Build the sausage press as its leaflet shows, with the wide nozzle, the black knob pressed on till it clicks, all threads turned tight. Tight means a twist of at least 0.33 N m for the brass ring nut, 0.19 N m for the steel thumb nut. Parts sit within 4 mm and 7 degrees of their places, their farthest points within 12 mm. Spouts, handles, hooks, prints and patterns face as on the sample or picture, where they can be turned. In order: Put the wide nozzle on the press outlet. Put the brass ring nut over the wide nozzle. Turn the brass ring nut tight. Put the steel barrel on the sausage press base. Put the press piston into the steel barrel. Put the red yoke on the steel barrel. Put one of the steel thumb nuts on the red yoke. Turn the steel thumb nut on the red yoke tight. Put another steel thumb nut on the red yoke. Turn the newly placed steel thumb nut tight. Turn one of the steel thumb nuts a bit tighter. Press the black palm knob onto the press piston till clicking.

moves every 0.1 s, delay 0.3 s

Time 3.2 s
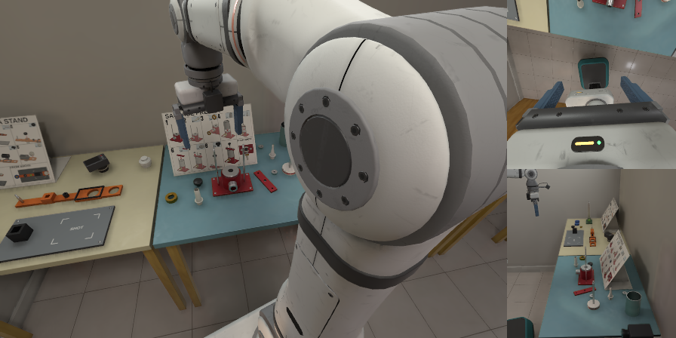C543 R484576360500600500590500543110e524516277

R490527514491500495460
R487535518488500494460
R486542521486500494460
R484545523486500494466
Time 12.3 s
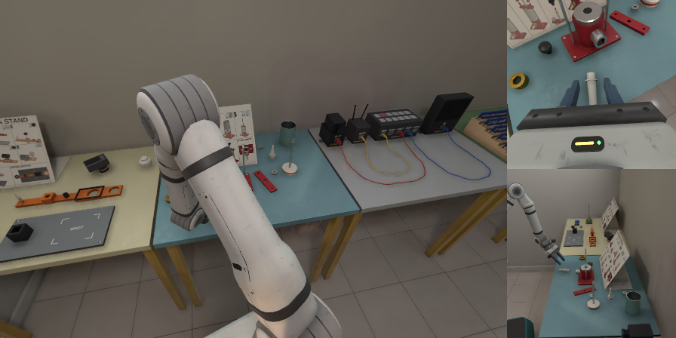C543 R470672391517569570597500476046e478543328

R499531501
R499536500500499500500
R499531499
R500521500500499500500
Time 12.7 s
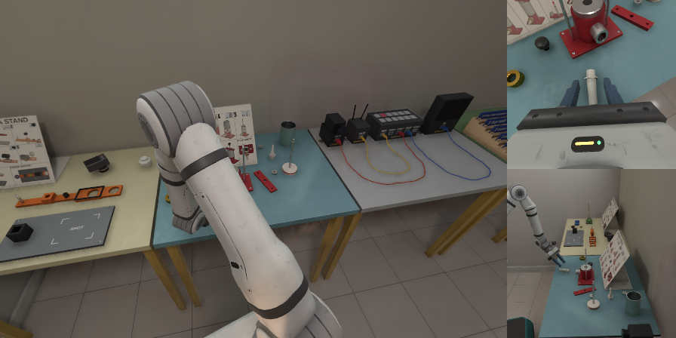C543 R470680391517569570597500477046e474549333

R500510499
hold
R500499500
R501499500500500500472
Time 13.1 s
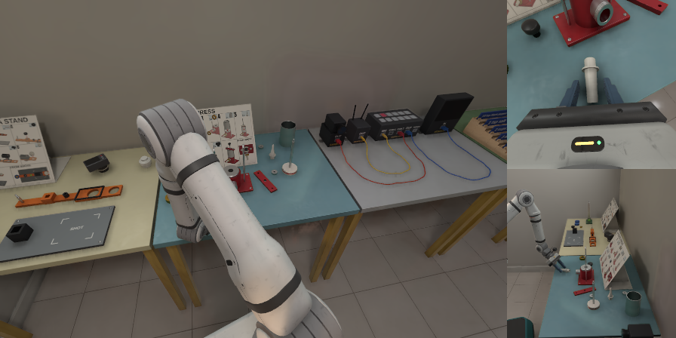C543 R470690391516569570598500478046e470558338

hold
R500500500
hold
hold
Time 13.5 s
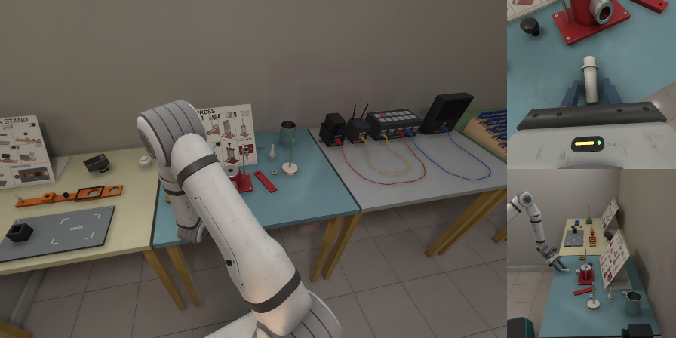C543 R470690391516569570598500478035e470558338

hold
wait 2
R501489500
R503479501499498500500
R510477504497494501500
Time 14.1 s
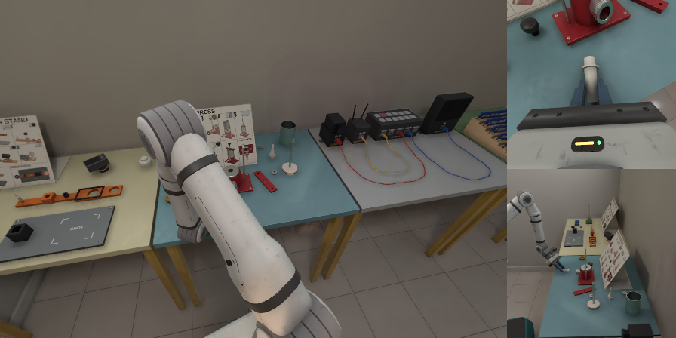C543 R470690391516569570598500478021e470558338

R517483508496489501500
R522487511495486501500
R524488512495485501500
R525488511495485501500
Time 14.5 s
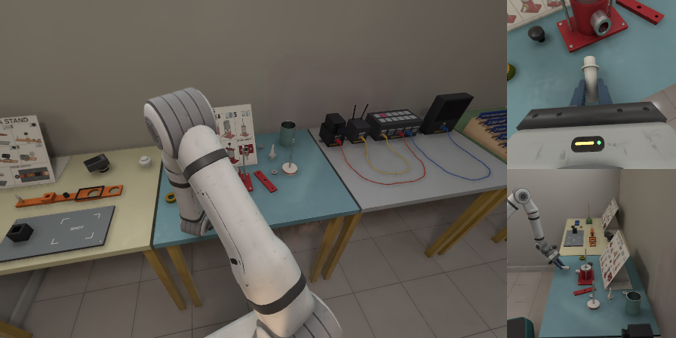C543 R474682392509572569599500486021e479549337

R524489510496486500500
R519490508497488499500
R514492506498491499500
R510495504499494499500
